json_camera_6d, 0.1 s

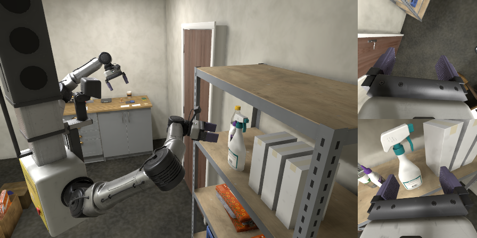R 155 60 1001, 98 18 0, -7 37 -93, 94. L -367 -208 1396, 41 88 23, -81 47 -36, 94. Base. Camera 631, -1 -93 -37
{"right": {"position": [0.155, 0.060, 1.001], "rotation": [0.163, -0.913, -0.374, -0.067, 0.368, -0.928], "gripper": 0.094}, "left": {"position": [-0.367, -0.208, 1.396], "rotation": [0.430, 0.038, -0.902, -0.807, 0.465, -0.365], "gripper": 0.094}, "base": [0.000, 0.000, 0.000]}

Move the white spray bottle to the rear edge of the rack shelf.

{"right": {"position": [0.154, 0.061, 1.001], "rotation": [0.164, -0.913, -0.373, -0.065, 0.367, -0.928], "gripper": 0.094}, "left": {"position": [-0.368, -0.207, 1.395], "rotation": [0.430, 0.038, -0.902, -0.807, 0.464, -0.366], "gripper": 0.094}, "base": [0.012, -0.008, 0.016]}
